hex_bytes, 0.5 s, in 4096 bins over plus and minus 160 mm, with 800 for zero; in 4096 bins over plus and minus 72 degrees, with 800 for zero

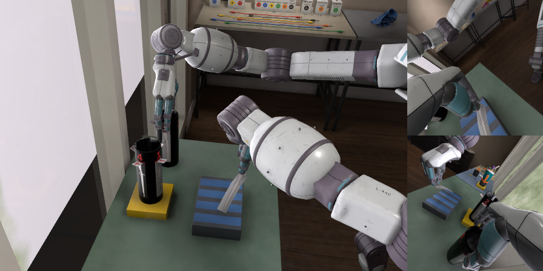R -94 654 1024, 2 100 0, -13 1 -99, 83, tips 22 6 153, 29 111 155, 6 107 154. L 142 696 830, -6 100 -5, -29 -7 -96, 0, tips 21 -50 153, 25 -65 154, 8 -56 79. Camera 846, 2 58 82, 100 -4 0

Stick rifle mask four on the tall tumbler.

8008008008008008006718007FF7FF7FF7B37FF80179F7FD6935806E08BD82C3DCFFF800800800800800800800800800
